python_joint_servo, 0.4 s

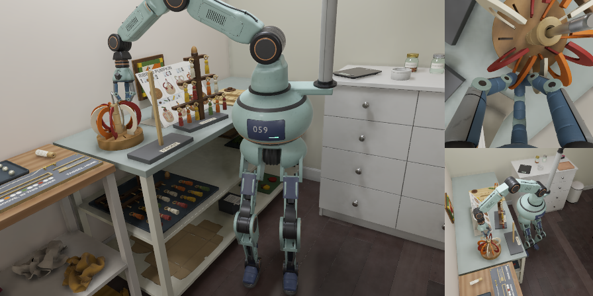R joints 91 54 70 20 59 -1, 14 -626 918, 18 2 -98, -19 -98 -6, 1, tips 0 -11 146, 6 5 145, -5 5 145. Torso joints 288. Base. Camera 1241 202 1283, -87 -28 -40, -28 96 -7
arm.servo_j([1.591, 0.936, 1.229, 0.351, 1.036, -0.012])
arm.gripper.move(0.001)
arm.move_thumb(0.000, -0.011, 0.146)
arm.move_index(0.006, 0.005, 0.145)
arm.move_middle(-0.005, 0.005, 0.145)
torso.move(0.288)
base.move(0.000, 0.000, 0.000)

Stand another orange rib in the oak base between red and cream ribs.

arm.servo_j([1.591, 0.939, 1.228, 0.352, 1.033, -0.013])
arm.gripper.move(0.006)
arm.move_thumb(0.000, 0.005, 0.137)
arm.move_index(-0.011, -0.006, 0.132)
arm.move_middle(0.014, -0.007, 0.132)
